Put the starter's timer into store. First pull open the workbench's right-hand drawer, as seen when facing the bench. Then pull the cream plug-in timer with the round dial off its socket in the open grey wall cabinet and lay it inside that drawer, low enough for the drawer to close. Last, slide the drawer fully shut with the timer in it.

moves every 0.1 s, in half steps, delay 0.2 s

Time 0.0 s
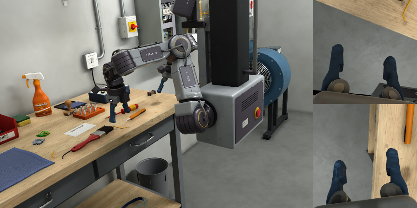C519 R505606579475595479408484537072e572554619 L458605517497599513554490584072e516546524

hold
R500496500 L500494500
R500482500e500482500 L500482500e500482500
R500464500e500464500 L500464500e500464500
R500448500e500448498 L500448500e500450498
R500440500e502446496 L500440500e501446494
R500442500e502446496 L500442500e501448494
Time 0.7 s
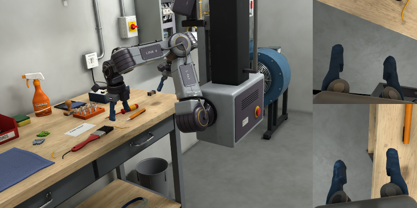C519 R505603579475595479408484537072e572552619 L458602517497599513554490584072e516544523

R500446500e500450498 L500446500e500448498
R500448500e500450500 L500448500e500450500
R500450500e500450500 L500450500e500450500
R500460500e498454504 L500460500e497452506
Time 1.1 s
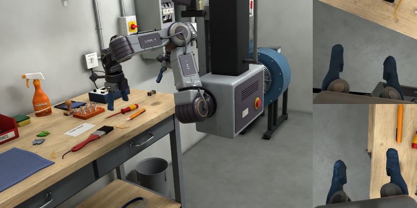C519 R505593579475595479408484537072e572542619 L458591517497599513554491584072e517534522

Re495468506 Le497466510
R500492500
hold
hold
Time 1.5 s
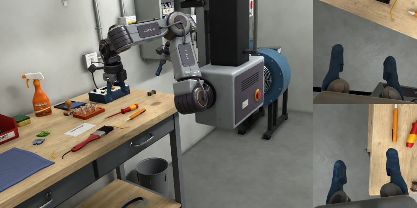C519 R505586579475595479408484537072e572534619 L458584517497599513554490584072e516526523

R500498500 L500498500
hold
hold
B495503500
B487509500
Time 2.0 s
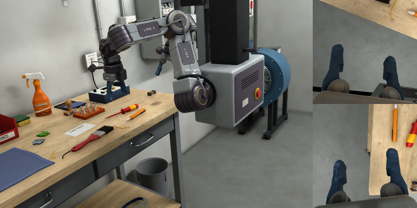C519 R505586579475595479408484537072e572534619 L458584517497599513554490584072e516526524

B476517501
B466523501
B458528501
B452532501
